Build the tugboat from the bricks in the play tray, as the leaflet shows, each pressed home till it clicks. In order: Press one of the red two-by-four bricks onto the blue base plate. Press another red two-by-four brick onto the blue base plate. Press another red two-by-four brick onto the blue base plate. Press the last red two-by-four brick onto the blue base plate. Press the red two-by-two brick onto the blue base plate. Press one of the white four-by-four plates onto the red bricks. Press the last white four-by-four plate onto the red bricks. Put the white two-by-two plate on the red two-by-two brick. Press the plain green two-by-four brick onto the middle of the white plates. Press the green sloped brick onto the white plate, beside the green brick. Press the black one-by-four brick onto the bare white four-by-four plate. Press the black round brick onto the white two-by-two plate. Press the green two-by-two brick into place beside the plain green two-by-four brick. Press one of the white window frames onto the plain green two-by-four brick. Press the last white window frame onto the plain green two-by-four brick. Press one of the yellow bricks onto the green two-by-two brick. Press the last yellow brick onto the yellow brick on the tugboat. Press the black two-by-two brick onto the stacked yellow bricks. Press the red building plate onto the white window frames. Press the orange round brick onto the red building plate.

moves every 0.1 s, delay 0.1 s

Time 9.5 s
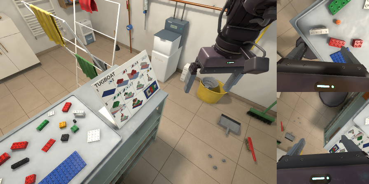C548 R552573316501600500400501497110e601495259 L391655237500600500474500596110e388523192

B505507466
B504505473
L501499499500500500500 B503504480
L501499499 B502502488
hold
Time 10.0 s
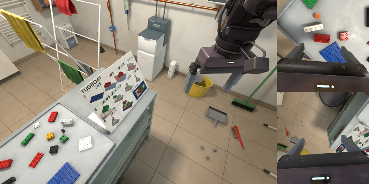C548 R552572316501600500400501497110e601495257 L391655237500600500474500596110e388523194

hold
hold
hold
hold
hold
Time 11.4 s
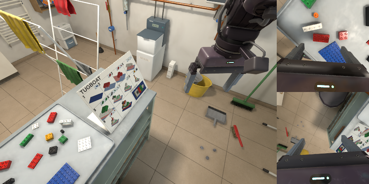C548 R552573316501600500400501497110e601495257 L391655237500600500474500596110e387523195

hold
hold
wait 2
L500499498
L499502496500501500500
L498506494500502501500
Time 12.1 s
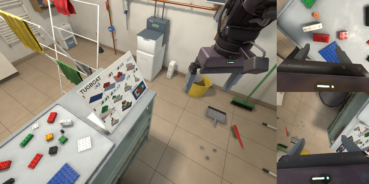C548 R552573316501600500400501497110e601495257 L391655237500600500474500596078e387523195

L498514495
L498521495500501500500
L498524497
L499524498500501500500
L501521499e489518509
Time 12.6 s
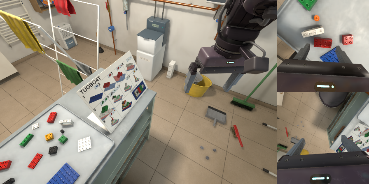C548 R552572316501600500400501497110e601495257 L389664235500600500476500597078e382528199

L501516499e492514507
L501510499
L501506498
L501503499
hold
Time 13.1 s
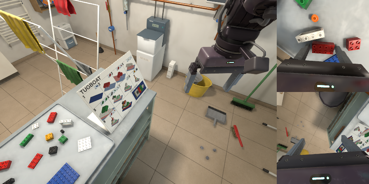C548 R552572316501600500400501497110e601495257 L389672234500600500477500597078e378534203

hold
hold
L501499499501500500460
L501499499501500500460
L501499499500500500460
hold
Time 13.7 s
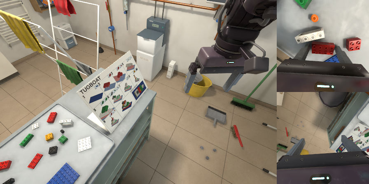C548 R552572316501600500400501497110e601495257 L389673234500600501477499597078e378534203

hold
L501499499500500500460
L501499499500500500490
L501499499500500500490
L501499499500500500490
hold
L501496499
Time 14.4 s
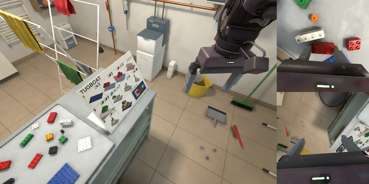C548 R552572316501600500400501497110e601495257 L389672234500600500477500597062e378534203

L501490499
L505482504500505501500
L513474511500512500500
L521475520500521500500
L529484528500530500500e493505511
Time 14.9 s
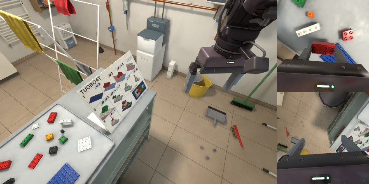C548 R552572316501600500400501497110e601495257 L393663238500600500490500599062e381529201

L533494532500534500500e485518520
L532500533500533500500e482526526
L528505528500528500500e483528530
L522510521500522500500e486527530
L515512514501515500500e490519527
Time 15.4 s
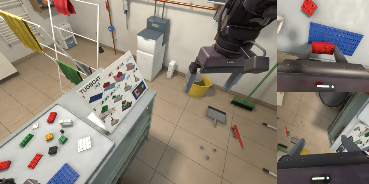C548 R552572316501600500400501497110e601494257 L409662254500600500547500589062e374538212

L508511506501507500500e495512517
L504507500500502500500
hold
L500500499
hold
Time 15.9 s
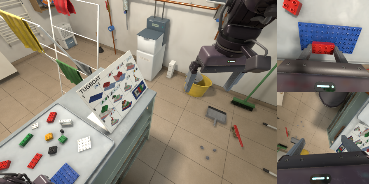C548 R552572316501600500400501497110e601494257 L412666257500600500555500583062e371544220

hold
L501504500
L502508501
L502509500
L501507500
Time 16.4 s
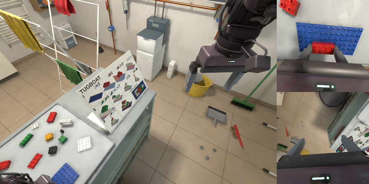C548 R552572316501600500400501497110e600494257 L412669258500600500555500583062e371546222

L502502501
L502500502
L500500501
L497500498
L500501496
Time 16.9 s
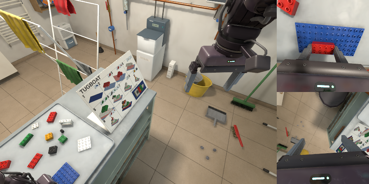C548 R552572316501600500400501497110e600494257 L412669258500600500555500583062e370547223

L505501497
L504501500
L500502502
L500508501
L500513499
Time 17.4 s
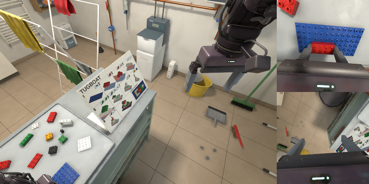C548 R552572316500600500400501497110e600494257 L412670258500600500555500583062e370547223

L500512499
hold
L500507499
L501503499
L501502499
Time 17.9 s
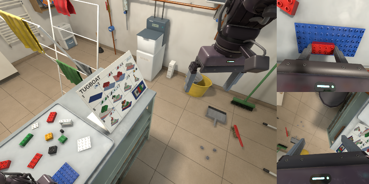C548 R552572317500600500400500497110e600494257 L412670258499600500555500583062e370547224

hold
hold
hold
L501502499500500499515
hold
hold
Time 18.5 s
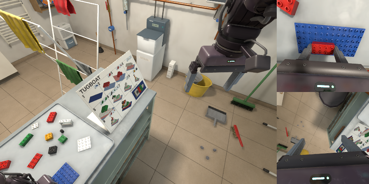C548 R552572316501600500400501497110e600494257 L412670258499600500555500583062e370547224

hold
hold
hold
hold
L500499498
L500498498
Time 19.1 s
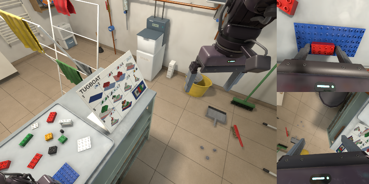C548 R552572316501600500400501497110e600494257 L412671258500600500555500583077e370548224

L501494499
L501489501
L498480506500499500500
L494474514500497501500
L489478528500495500500
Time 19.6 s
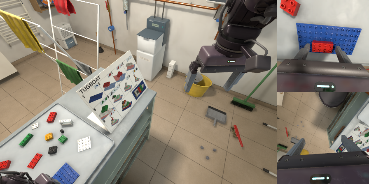C548 R552572316501600500400501497110e601494257 L412666259500600500555500584077e371545221

L483487540500492500500
L480494545500491500500
L481498546500491500500
L481499546500491500500
L481499546500491501500
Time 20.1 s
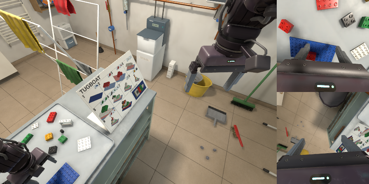C548 R552572316501600500400501497110e600494257 L402659281500600500542500591077e370550227

L481499546501490501500
L481499545501490500500e502514531
L481499545500491500500e504511534
L481499546500491501500
L481499546500491501500
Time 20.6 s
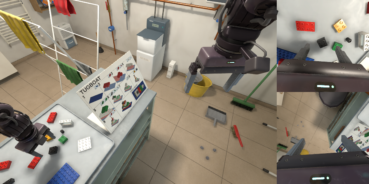C548 R552572316501600500400501497110e601495257 L391660307501600500524500597077e371559243

L481498546500491500500
L481498545501491500500
L481499545501491501500
L482499543500491501500
L483499540500492501500
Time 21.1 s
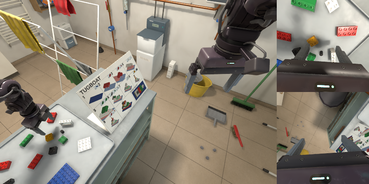C548 R552573316501600500400501497110e601495256 L380660333501600500507500600077e378566263

L486500533501494501500
L489502525501495501500
L493503514500496501500
L497503506
L499501501
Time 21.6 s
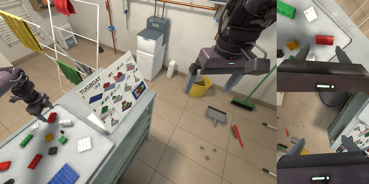C548 R552573315501600500400501497110e601495256 L373661349501600500495500600077e391569282

L500500499501500501500
hold
L501499498
hold
hold
L502498498
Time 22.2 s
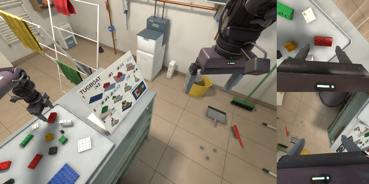C548 R552573316501600500400501497110e601495256 L372662350500600500495500600077e392569283

hold
hold
hold
L500502498
L499507498
L499513499
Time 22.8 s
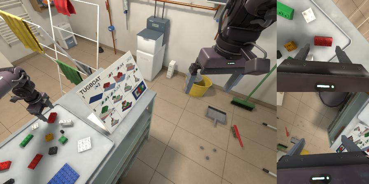C548 R552573316501600500400501497110e601495256 L372662350500600500495500600077e392569283

L499517499
L500517499
L501514498500500500500
L502508498
L501504497
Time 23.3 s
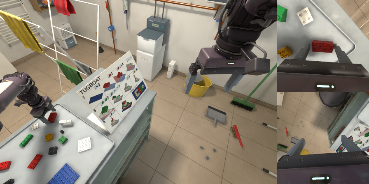C548 R552573316501600500400501497110e601495256 L371671351500600500495500600077e398574287

hold
hold
hold
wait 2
L502498497
L502498496
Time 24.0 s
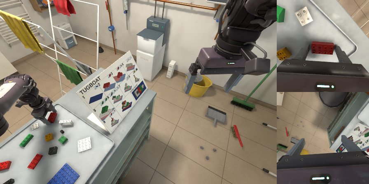C548 R552573315501600500400501497110e601495256 L371673351500600500495500600077e400575288

hold
hold
L503498498
L503498498500500500460
L502498498500500500460
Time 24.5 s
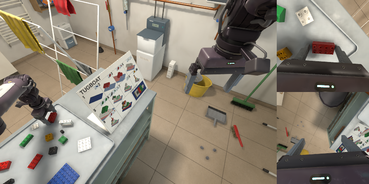C548 R552573316501600500400501497110e601495256 L371673350500600500495500600077e399574287

L502498498500500500460
hold
L501499497500500500460
L501499497500500500490
L501498497500500500490
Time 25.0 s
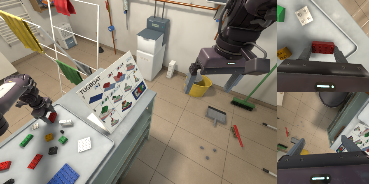C548 R552573316501600500400501497110e601495256 L371672351500600500495500600063e400575288

L502498497500500500490
L502497497
L502493496
L503487495
L506479488500502500500
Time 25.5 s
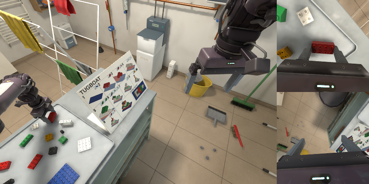C548 R552573315501600500400501497110e601495256 L371671350500600500495500600062e398574287

L508474481500504500500
L510478471500505500500
L515486463500507500500
L518492457500509499500
L520496453500510499500
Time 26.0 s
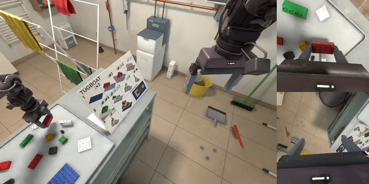C548 R552573316501600500400501497110e601495256 L376661336499600500505500600062e381568268

L521499450500510499500
L522500450500511500500
L522500450500511500500
L521500449499510499500
L520500450499510499500
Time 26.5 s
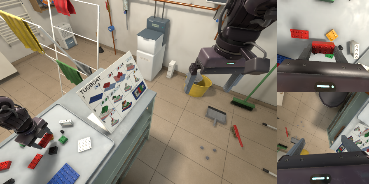C548 R552573316501600500400501497110e601495256 L387660309499600501524500597062e371561245

L520500450500511499500
L520499450500510500500
L520499449500510500500
L520499451500510500500
L519500453500510500500e504484476
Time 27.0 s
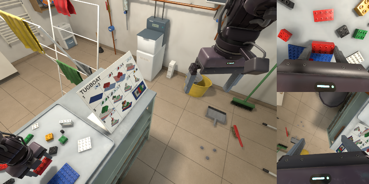C548 R552573316501600500400501497110e601495257 L398661281499600500543500590062e370550228

L517501458500509499500
L514503466500507499500
L510505476500504500500
L505507487500502500500
L502506494
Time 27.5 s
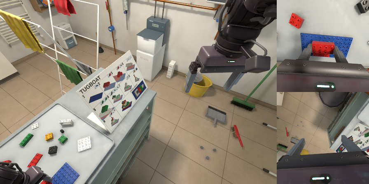C548 R552572316501600500400501497110e600494257 L405662263500600500554500584062e372541219

L501503498
hold
hold
hold
hold
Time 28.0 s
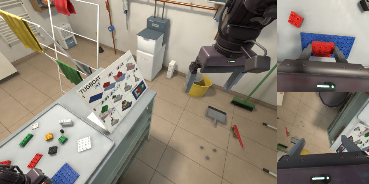C548 R552572316501600500400501497110e601494257 L405663262500600500555500584062e372541219

L500500500
L500500501
hold
hold
L501506499
L502511498500501500500
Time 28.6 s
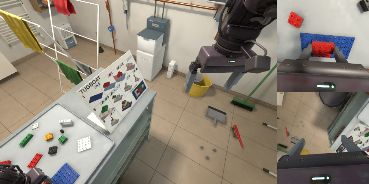C548 R552572316501600500400501497110e601494257 L405663263500600500555500584062e372542219

L501511498
L501510499
L501507499
L501505499
L501502496
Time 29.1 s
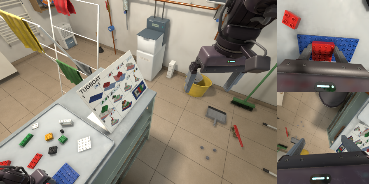C548 R552572316501600500400501497110e601494257 L405669262500600500555500583063e371545223

L502501494
L504501498
L504501502
L501502500
L497503497
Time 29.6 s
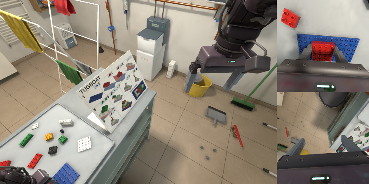C548 R552572316501600500400501497110e601494257 L406669262500600500555500583062e371545223

L498508497
L499514499
L500513499
L500510499500500500500
L500506499
